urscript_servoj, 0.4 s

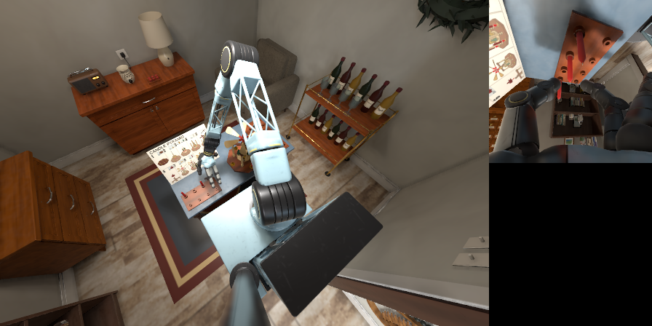R joints 22 68 24 114 18 16 137, 539 131 143, -17 49 -86, -96 -27 4, 36, tips 0 -30 176, 30 125 156, 0 29 178, -30 125 157. Torso joints 755. Camera -5 166 1148, 40 -28 -87, -57 -82 0
servoj([0.3869, 1.1810, 0.4168, 1.9971, 0.3101, 0.2858, 2.3979])
rq_move(195)
set_thumb([0.000, -0.030, 0.176])
set_index([0.030, 0.125, 0.156])
set_middle([0.000, 0.029, 0.178])
set_ring([-0.030, 0.125, 0.157])
set_torso([0.755])

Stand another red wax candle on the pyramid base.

servoj([0.3775, 1.2024, 0.4164, 1.9857, 0.3137, 0.2737, 2.3956])
rq_move(210)
set_thumb([0.000, -0.025, 0.176])
set_index([0.030, 0.125, 0.157])
set_middle([0.000, 0.024, 0.178])
set_ring([-0.030, 0.124, 0.157])
